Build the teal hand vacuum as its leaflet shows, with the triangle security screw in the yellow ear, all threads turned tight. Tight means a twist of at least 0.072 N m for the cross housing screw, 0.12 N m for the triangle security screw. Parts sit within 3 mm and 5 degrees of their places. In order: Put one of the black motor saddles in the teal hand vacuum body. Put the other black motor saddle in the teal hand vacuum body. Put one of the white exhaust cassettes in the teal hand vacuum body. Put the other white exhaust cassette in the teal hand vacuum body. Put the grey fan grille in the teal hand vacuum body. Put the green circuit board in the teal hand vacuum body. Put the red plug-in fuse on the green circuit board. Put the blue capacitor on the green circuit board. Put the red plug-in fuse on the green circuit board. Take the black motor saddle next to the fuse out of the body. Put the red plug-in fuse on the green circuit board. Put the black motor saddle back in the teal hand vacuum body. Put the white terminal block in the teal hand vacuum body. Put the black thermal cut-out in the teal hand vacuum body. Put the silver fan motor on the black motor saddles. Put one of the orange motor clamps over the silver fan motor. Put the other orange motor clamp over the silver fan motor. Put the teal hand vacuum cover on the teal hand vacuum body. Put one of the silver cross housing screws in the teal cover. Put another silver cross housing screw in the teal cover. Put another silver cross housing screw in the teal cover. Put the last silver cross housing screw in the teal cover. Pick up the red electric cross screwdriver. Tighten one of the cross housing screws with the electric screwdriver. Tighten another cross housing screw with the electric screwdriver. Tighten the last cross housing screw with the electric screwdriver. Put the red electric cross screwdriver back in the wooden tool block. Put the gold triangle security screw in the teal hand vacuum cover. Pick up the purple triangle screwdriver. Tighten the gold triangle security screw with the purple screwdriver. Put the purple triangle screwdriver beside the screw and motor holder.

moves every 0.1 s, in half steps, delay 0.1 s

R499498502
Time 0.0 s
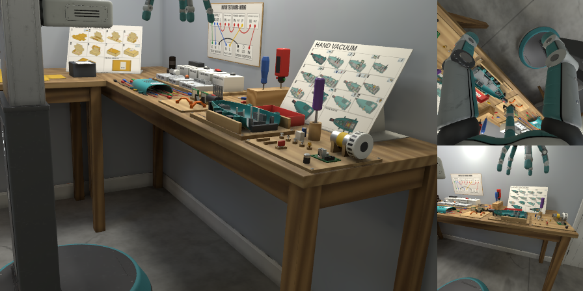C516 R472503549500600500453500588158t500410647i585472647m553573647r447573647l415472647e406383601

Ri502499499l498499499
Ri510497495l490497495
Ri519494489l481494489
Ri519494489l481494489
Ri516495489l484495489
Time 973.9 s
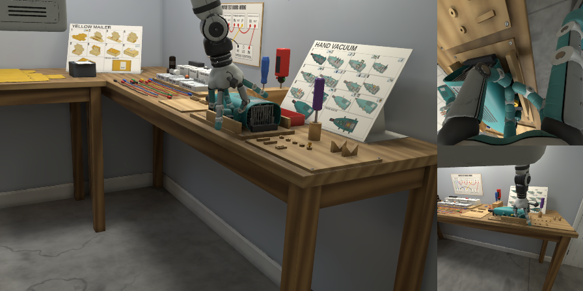C516 R513569574526596514426510566006t500488632i610464632m508508632r494507630l387463629e452420545

hold
R503502499m498500500r500503505
Ri502499498r499503505
Rr498504506
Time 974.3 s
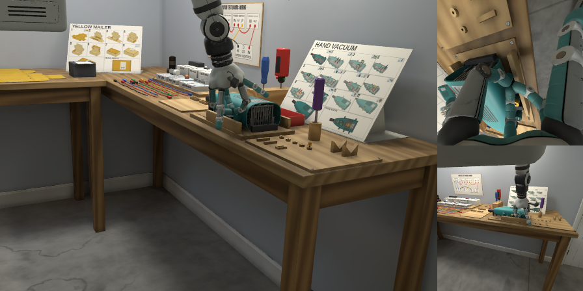C516 R513569574526596514426510566005t500489632i610464631m508509633r495507631l387463629e452420545

Ri504499497
Ri503499497
R499502497i502500498r497505506
R499498497
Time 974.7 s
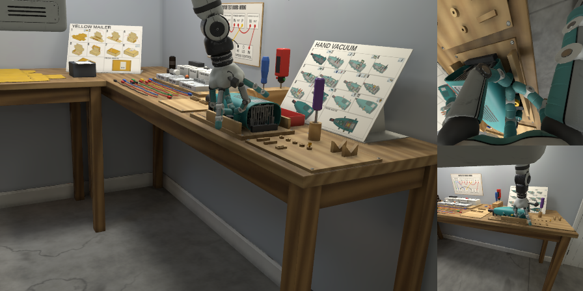C516 R513569574526596514426510566005t500489632i613463629m508509633r495507631l387463629e452420545

R499494497r496506506
R496494495r496506506
R491496495
R488496493r501499498
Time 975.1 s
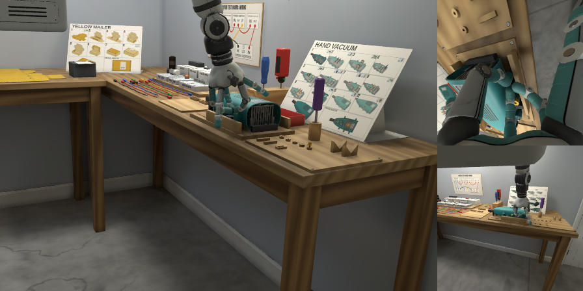C516 R513568574526596514426510567009t500489632i613464629m507509633r491513637l387463629e451419545

R488498493r502496496
hold
R498498496
hold
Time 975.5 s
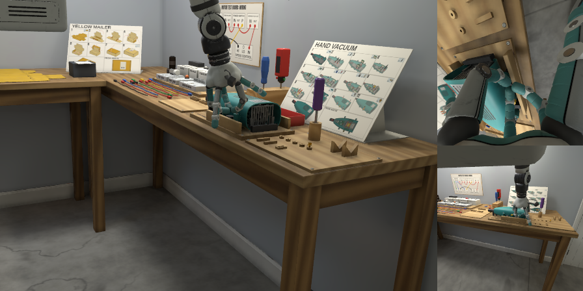C516 R511568573526596514426510567007t500489632i613464629m507508633r492509634l387463629e451418544

hold
R499488497r501499499
R501478498
R510472504
R516472508
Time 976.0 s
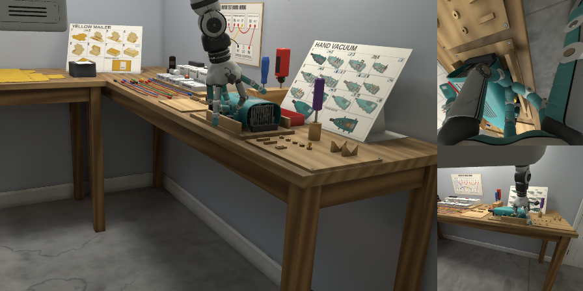C516 R512565573526596514426510567006t500489632i613464629m507508633r493509634l387463629e449416544

R519476507
R514482504
R508488502
hold
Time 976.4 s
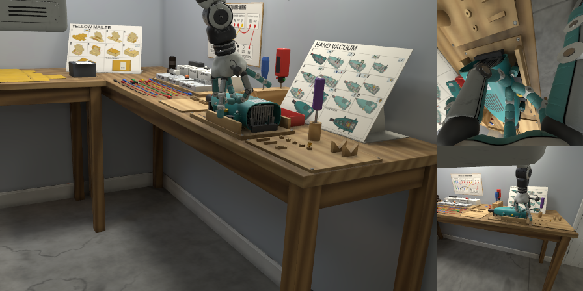C516 R515561575526596514426510567006t500489632i613464629m507508633r493509634l387463629e448415543

hold
hold
R498486496
R499472497
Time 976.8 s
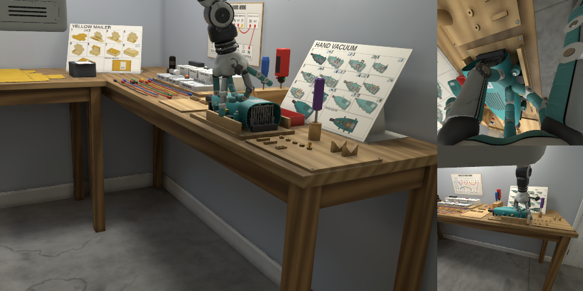C516 R515560575526596514426510566006t500489632i613464629m507508633r493509634l387463629e448414543

R498478499
R498490499
hold
hold
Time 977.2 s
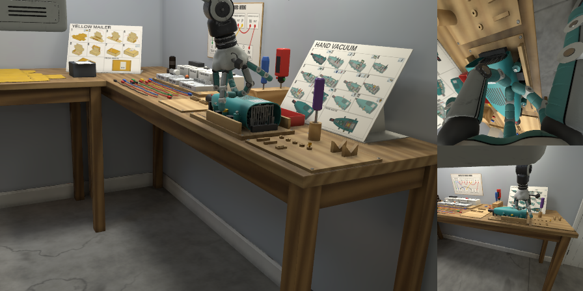C516 R515557575526596514426510567006t500489632i613464629m507508633r493509634l387463629e447412543

Rt500500501r501500499
Rt500491508i496501504m505508507r496507506l504501504
Rt500469516i488504510m518526516r483524514l512504510
Rt500442517i478507515m533546517r465549516l522507515
Rt500433508i476508515m540556508r461555509l524508515
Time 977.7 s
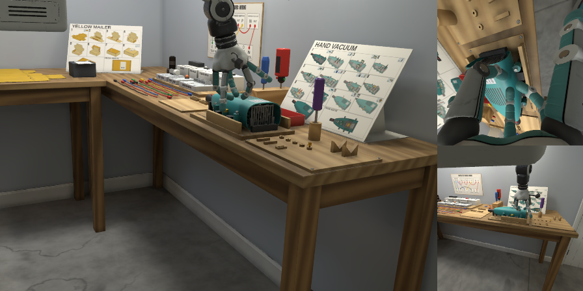C516 R515557575526596514426510567058t500462648i603467637m521529648r479529647l397466637e447412543

Rt500450499m532544499r468544499
Rt500473495r483524495
hold
hold
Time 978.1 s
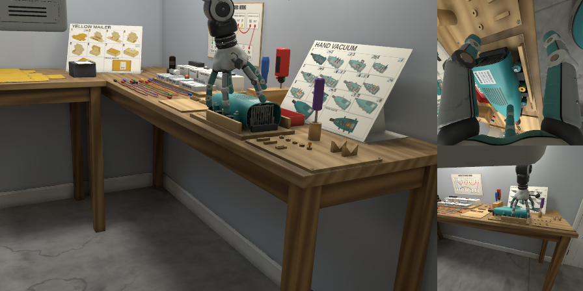C516 R515557575526596514426510566158t500411647i587472647m552572647r448572647l413472646e447412543

Rt500498499i499500500
hold
R499496497t500504500i498500500m499499500r501499500l502501500
R499480497t500508500i495501500m497496500r503496500l506502500
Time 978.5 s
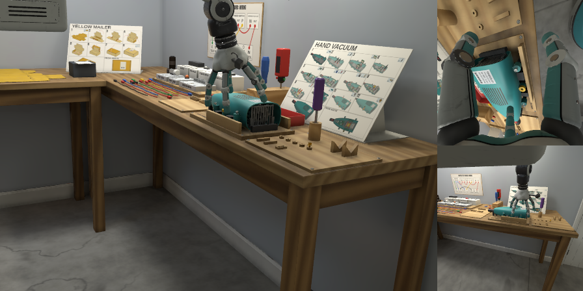C516 R515557575526596514426510566158t500411647i585472647m553573647r448572647l414472647e447412543

R500460500501502503500t500511500i492503500m495493500r505493500l509503500
R508442510499506506500t500510500i490503500m494492500r506492500l510503500
R515432521498510511500t500508500i490504500m494491500r506492500l510503500
R526420535496516514500t500506500i490503500m494491500r506492500l510503500
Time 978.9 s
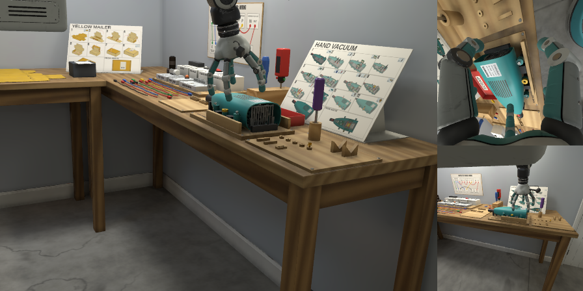C516 R517546578522597513429507570140t500423647i574476647m546564647r454563647l426476647e443407542

R534414544494520517500t500505500i490503500m494491500r506492500l510504500
R540414550495522520500t500505500i490503500m494491500r506492500l510504500
R538422552495522520500t500505500i490503500m494491500r506492500l510504500
R535432550494518517500t500506500i490503500m494491500r506492500l511503500
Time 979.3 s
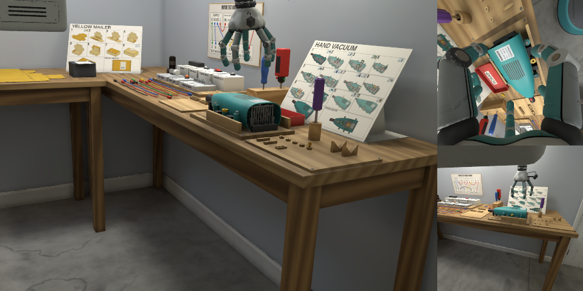C516 R525528588510599506440501580119t500430647i563479647m539553647r461554647l437480647e443409545

R534442544493516515500t500507500i490504500m493491500r506492500l511503500
R530456539495512511500t500508500i490504500m493491500r506491500l511503500
R526470535498508508500t500509500i489504500m493491500r506491500l511504500
R518490525497506505500t500509500i489503500m493491500r506491500l511504500
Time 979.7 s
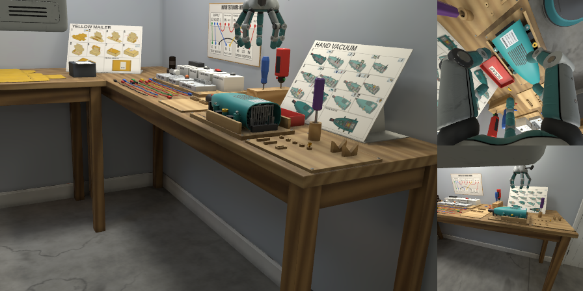C516 R532518598501600501448500585097t500439647i551484647m531543647r468545647l450484647e448418550

R512506515498504503500t500508500i495501500m497496500r503495500l505502500
Rt500509500i495501500m497496500r503495500l504501500
Rt500510500r503496500
R498498496t500505499i491503498m495493498r506493498l509503498
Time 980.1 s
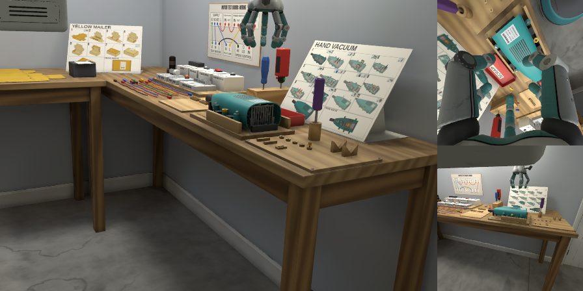C516 R533519600500600500450500586080t500450647i545485647m527537647r472538647l456486647e450422552

Rt500520494i470510489m482475489r519475489l529509489
Rt500502500i500501500m500500499r500500499l500500499
Rt500500501i507498502m504506502l493498502
R499498497
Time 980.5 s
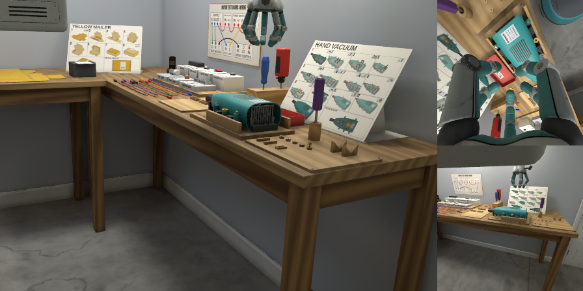C516 R533519600500600500450500586061t500458646i535489645m522530645r478530645l465489645e450422552

Rm505507502
R500498496r498502501
hold
R499498497
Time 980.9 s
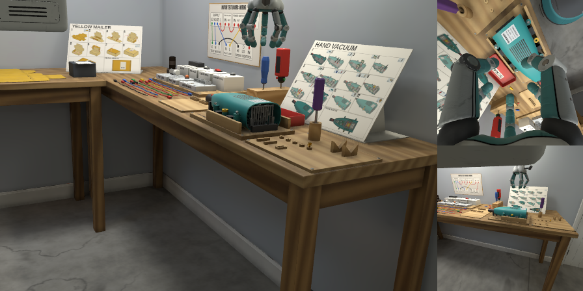C516 R534519600500600500449500586074t500455647i543486647m526536647r473536647l458486647e450422552

hold
B502502500
B506507500
B512515500
B518523500
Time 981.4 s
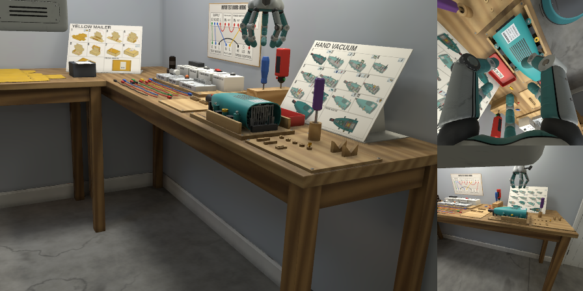C516 R534519602500600500449499586074t500455647i543486647m526536647r473536647l458486647e451423556

B525530500
B530536500
B534541500
B537545501
